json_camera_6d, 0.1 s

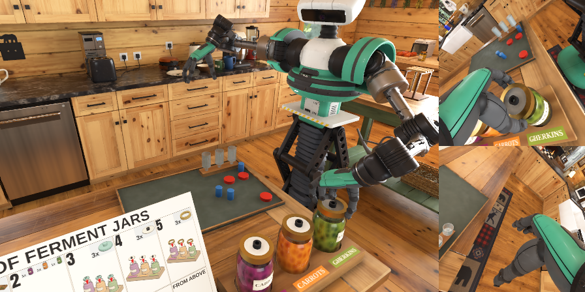R -72 -270 1128, -1 89 46, -89 21 -41, 96, tips 15 -12 123, 21 106 124, 4 106 125, -13 107 122, -28 104 102. L 290 153 727, -1 89 46, 66 36 -66, 70, tips 16 -4 124, 24 -90 125, 6 -89 125, -10 -42 56, -22 -42 50. Base. Camera 1547, 1 -89 -46
{"right": {"position": [-0.072, -0.270, 1.128], "rotation": [0.463, 0.414, -0.784, -0.887, 0.207, -0.413], "gripper": 0.096, "thumb": [0.015, -0.012, 0.123], "index": [0.021, 0.106, 0.124], "middle": [0.004, 0.106, 0.125], "ring": [-0.013, 0.107, 0.122], "little": [-0.028, 0.104, 0.102]}, "left": {"position": [0.290, 0.153, 0.727], "rotation": [0.753, -0.295, 0.588, 0.658, 0.358, -0.663], "gripper": 0.070, "thumb": [0.016, -0.004, 0.124], "index": [0.024, -0.090, 0.125], "middle": [0.006, -0.089, 0.125], "ring": [-0.010, -0.042, 0.056], "little": [-0.022, -0.042, 0.050]}, "base": [0.000, 0.000, 0.000]}

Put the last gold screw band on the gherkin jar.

{"right": {"position": [-0.072, -0.270, 1.128], "rotation": [0.463, 0.413, -0.785, -0.886, 0.207, -0.414], "gripper": 0.096, "thumb": [0.015, -0.012, 0.123], "index": [0.021, 0.106, 0.124], "middle": [0.004, 0.106, 0.125], "ring": [-0.013, 0.107, 0.122], "little": [-0.028, 0.104, 0.102]}, "left": {"position": [0.289, 0.153, 0.728], "rotation": [0.477, -0.397, 0.784, 0.879, 0.233, -0.417], "gripper": 0.077, "thumb": [0.016, 0.000, 0.124], "index": [0.024, -0.094, 0.125], "middle": [0.006, -0.093, 0.125], "ring": [-0.010, -0.043, 0.056], "little": [-0.021, -0.042, 0.050]}, "base": [0.000, 0.000, 0.000]}
